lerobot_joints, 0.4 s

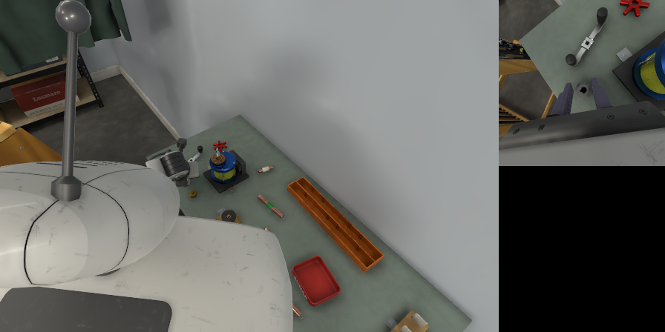R joints -84 97 87 138 116 77 -75, 672 120 36, 53 17 -83, 29 -96 -1, 35. Torso joints 562. Camera 28 -186 826, 67 8 -74, 11 -99 -1
{"j1.pos": -84.2, "j2.pos": 96.7, "j3.pos": 87.0, "j4.pos": 137.8, "j5.pos": 116.0, "j6.pos": 77.0, "j7.pos": -74.8, "grip.pos": 32, "t1.pos": 561.9}

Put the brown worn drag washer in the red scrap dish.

{"j1.pos": -81.8, "j2.pos": 102.2, "j3.pos": 73.3, "j4.pos": 133.3, "j5.pos": 98.7, "j6.pos": 79.5, "j7.pos": -64.5, "grip.pos": 52, "t1.pos": 561.9}
